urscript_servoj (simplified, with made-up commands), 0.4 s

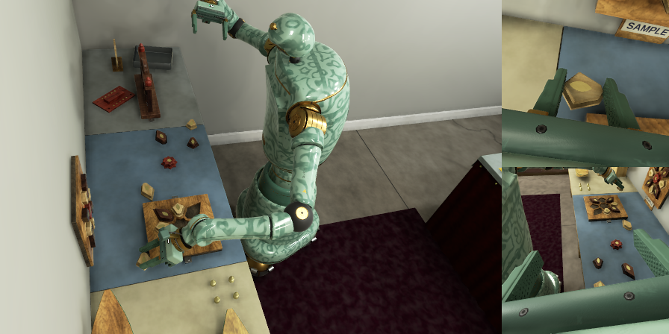R joints 66 62 -10 116 -75 100 -74, 396 -229 387, 0 92 -40, 97 10 23, 110. L joints 34 67 -21 83 -128 40 -3, 633 543 77, 81 5 -58, 6 -100 0, 45. Torso joints 242. Base. Camera 550 1148 1161, -20 -65 -73, -98 14 14
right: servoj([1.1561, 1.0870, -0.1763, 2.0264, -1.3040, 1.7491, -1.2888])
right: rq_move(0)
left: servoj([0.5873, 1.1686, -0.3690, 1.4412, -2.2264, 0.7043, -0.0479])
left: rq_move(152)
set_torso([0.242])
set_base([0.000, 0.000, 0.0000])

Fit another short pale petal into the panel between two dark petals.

right: servoj([1.1546, 1.0876, -0.1763, 2.0272, -1.3049, 1.7480, -1.2890])
left: servoj([-0.0518, 1.3024, 0.0580, 1.9150, -2.6819, 0.7458, 0.5762])
left: rq_move(175)
set_base([0.000, 0.000, -0.0001])
